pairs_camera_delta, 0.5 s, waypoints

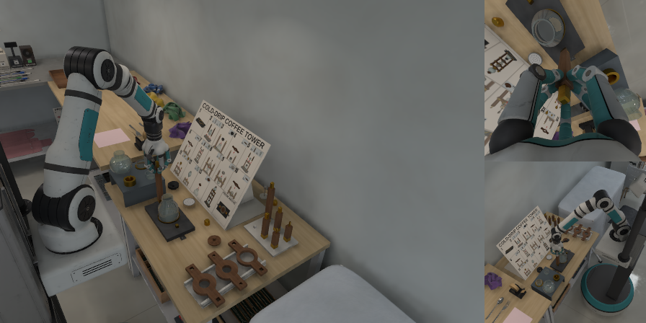R -359 30 1372, -6 84 54, -59 -47 66, 16, tips 0 -18 145, 16 -5 145, 8 13 144, -8 13 145, -15 -5 145. Base. Camera 1012, 6 -84 -54

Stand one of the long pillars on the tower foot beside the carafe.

position x=-1 y=+8 z=+9 rotation rx=-0.2 ry=+1.2 rz=+0.6 grip=-2 thumb thumb_x=+0 thumb_y=+28 thumb_z=-20 index index_x=-36 index_y=+11 index_z=-31 middle middle_x=+0 middle_y=-29 middle_z=-17 ring ring_x=+0 ring_y=-31 ring_z=-18 little little_x=+34 little_y=+10 little_z=-28 | base forward=+0 left=+0 turn_left=+0.0
